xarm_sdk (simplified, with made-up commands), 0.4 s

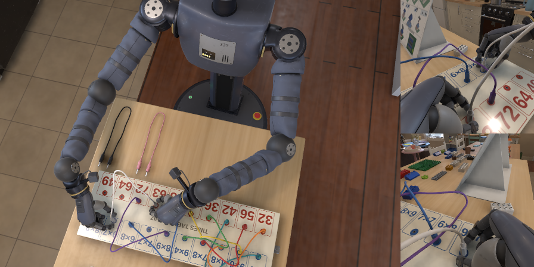R 743 -158 53, -9 58 -81, 99 16 0, 9, tips 15 30 124, 16 64 126, 6 44 67, -10 41 59, -22 40 54. L 654 -39 54, -18 -56 -81, -95 31 0, 7, tips 15 -31 124, 16 -62 126, 7 -45 63, -10 -42 57, -22 -42 52. Base. Camera 842 189 1291, -35 -13 -93, -31 95 -1
right.set_servo_cartesian([742.5, -157.5, 52.5, -180.0, -36.0, 99.0])
right.set_gripper_position(79)
right.move_thumb(14.8, 29.9, 123.9)
right.move_index(15.7, 63.9, 125.5)
right.move_middle(6.3, 43.7, 67.4)
right.move_ring(-10.1, 41.2, 58.8)
right.move_little(-22.1, 40.5, 53.8)
left.set_servo_cartesian([654.4, -39.2, 53.7, -180.0, -36.0, -108.1])
left.set_gripper_position(65)
left.move_thumb(15.0, -31.2, 123.9)
left.move_index(15.7, -62.3, 125.7)
left.move_middle(6.9, -44.7, 63.3)
left.move_ring(-9.9, -41.9, 56.6)
left.move_little(-22.0, -41.8, 51.5)
base.move(0.0, 0.0, 0.0)

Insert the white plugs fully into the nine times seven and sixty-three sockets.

right.set_servo_cartesian([743.1, -161.6, 59.3, -180.0, -36.0, 99.0])
right.move_thumb(15.1, 29.1, 123.9)
right.move_index(15.3, 64.1, 125.4)
right.move_middle(6.3, 42.5, 72.7)
right.move_ring(-10.0, 40.4, 64.6)
right.move_little(-21.9, 40.2, 57.7)
left.set_servo_cartesian([654.8, -36.0, 59.4, -180.0, -36.0, -108.1])
left.set_gripper_position(74)
left.move_thumb(14.8, -30.8, 123.9)
left.move_index(14.9, -63.0, 125.7)
left.move_middle(5.9, -42.7, 72.2)
left.move_ring(-9.8, -40.3, 63.2)
left.move_little(-20.8, -39.1, 58.3)
